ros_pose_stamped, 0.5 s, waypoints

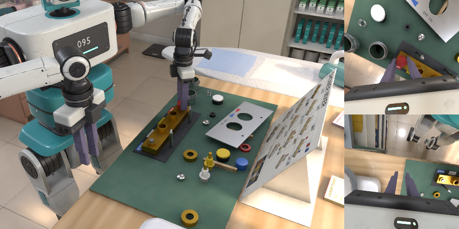R 374 -204 172, 0 0 -100, -20 98 0, 26. L 314 277 59, 0 0 -100, 78 -63 0, 37. Base. Camera 944 -594 762, -50 65 -57, 79 62 0
right_pose: {position: {x: 0.3736, y: -0.2042, z: 0.1722}, orientation: {x: -0.102, y: 0.995, z: -0.001, w: 0.001}}
right_gripper: {position: 0.0264}
left_pose: {position: {x: 0.3136, y: 0.2766, z: 0.0592}, orientation: {x: -0.903, y: -0.430, z: 0.001, w: 0.001}}
left_gripper: {position: 0.0371}
base: {forward: 0.0000, left: 0.0000, turn_left: 0.000}

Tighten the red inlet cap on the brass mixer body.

right_pose: {position: {x: 0.3737, y: -0.2042, z: 0.1718}, orientation: {x: -0.102, y: 0.995, z: -0.001, w: 0.001}}
left_pose: {position: {x: 0.3136, y: 0.2765, z: 0.0590}, orientation: {x: -1.000, y: -0.009, z: 0.000, w: 0.000}}
left_gripper: {position: 0.0274}
